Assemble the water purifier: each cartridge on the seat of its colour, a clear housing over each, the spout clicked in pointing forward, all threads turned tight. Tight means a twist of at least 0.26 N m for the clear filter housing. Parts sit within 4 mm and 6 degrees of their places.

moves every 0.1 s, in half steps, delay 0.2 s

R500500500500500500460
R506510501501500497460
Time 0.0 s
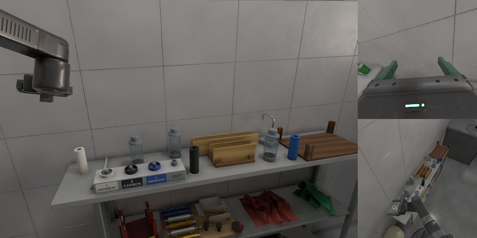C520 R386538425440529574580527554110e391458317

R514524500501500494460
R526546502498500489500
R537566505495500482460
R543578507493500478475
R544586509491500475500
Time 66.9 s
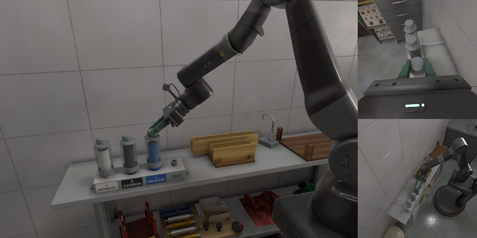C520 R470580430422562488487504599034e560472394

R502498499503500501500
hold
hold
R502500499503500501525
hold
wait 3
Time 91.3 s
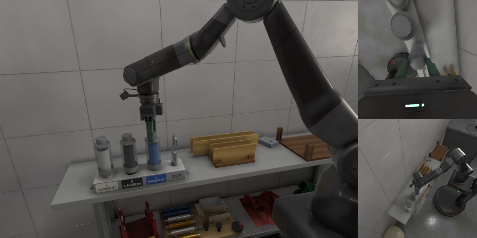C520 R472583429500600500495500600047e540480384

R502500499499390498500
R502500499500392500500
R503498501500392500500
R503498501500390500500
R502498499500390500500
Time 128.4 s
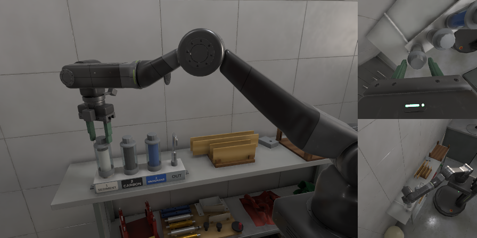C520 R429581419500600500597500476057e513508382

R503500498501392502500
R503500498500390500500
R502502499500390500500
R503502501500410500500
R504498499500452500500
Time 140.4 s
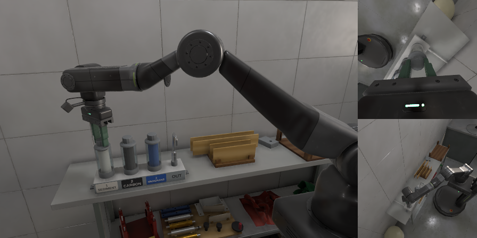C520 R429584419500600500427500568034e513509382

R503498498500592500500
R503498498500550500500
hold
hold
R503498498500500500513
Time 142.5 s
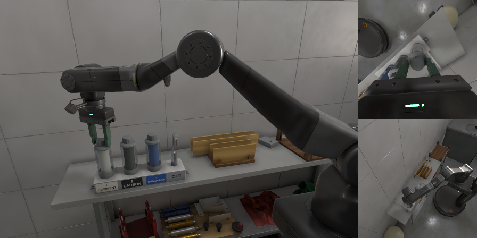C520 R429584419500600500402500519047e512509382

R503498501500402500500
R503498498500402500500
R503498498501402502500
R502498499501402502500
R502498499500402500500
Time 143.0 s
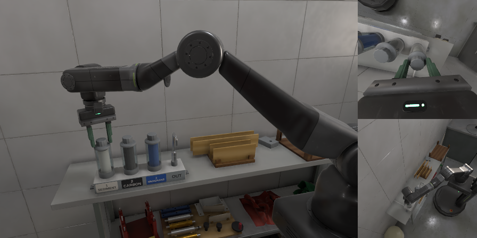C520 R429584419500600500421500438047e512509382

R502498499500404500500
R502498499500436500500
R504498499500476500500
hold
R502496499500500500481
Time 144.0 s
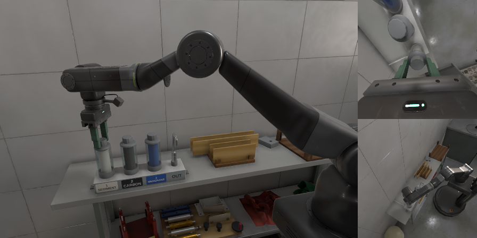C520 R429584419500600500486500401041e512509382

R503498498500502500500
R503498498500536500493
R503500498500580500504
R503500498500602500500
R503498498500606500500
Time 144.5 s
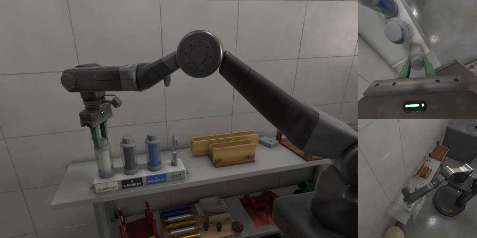C520 R429584419500600500457500410034e513509382

R503498498500606500500
R503498498500606500500
R503498498500606500500
R503498498500606500500
R503498498500606500500
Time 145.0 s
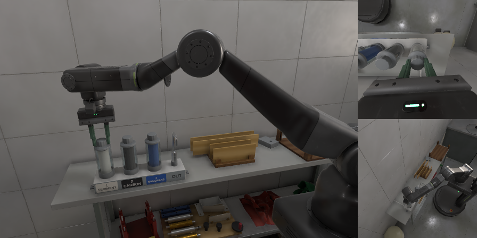C520 R429584419500600500401500489034e513508382

R503498498500606500500
R503498498500606500500
R503498498500606500500
R502498499500608500500
R503498498500610500500
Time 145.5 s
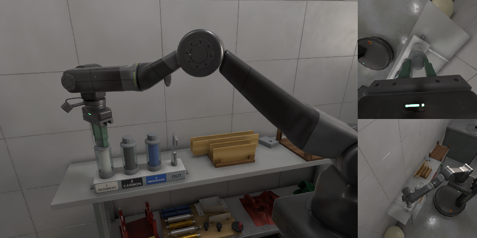C520 R429584419500600500430500571035e513508382

R503498498500578500500
R503498498500534500500
hold
hold
R503498498500500500500
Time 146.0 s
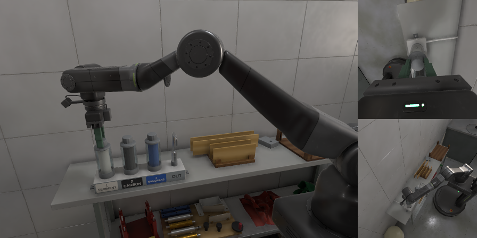C520 R429584419500600500482500598034e513509382

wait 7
R503498498500500500523
hold
hold
hold
hold
hold
R502494499
R503476501500504500500
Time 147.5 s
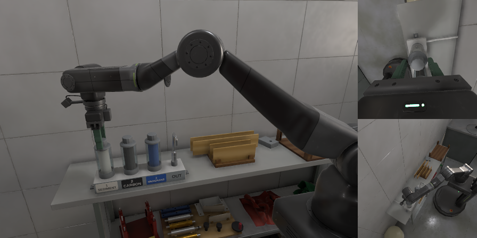C520 R429584419500600500482500598057e513509382

R504454499500502500500
R516428494500490500500
R531412489500482500500
R553418479500480500500
R569436474500480500500
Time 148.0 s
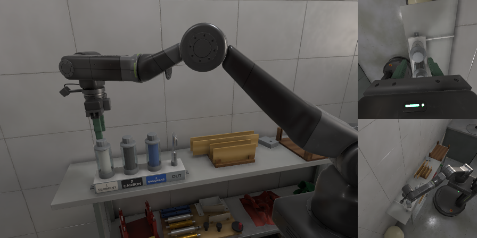C520 R431573418500600500478500598057e515505381

R564456477500484500500
R548474482500492500500
R525490491
R509496496
hold
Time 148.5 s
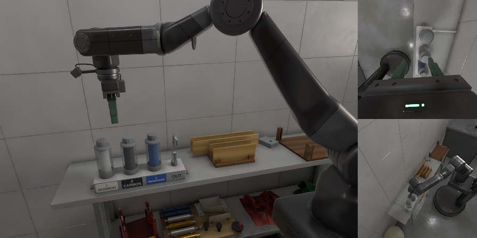C520 R446559413499600500466499594057e530486377

R503498501
hold
hold
hold
hold
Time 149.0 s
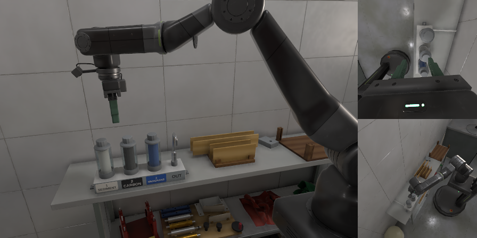C520 R446559413500600500466500594057e530486377

hold
hold
hold
hold
hold
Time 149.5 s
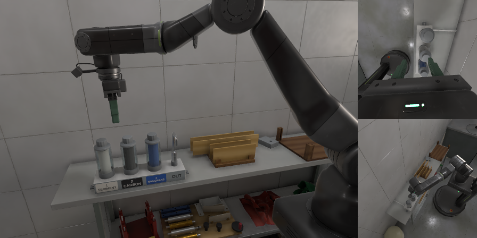C520 R446559413500600500466500594057e530486377

done
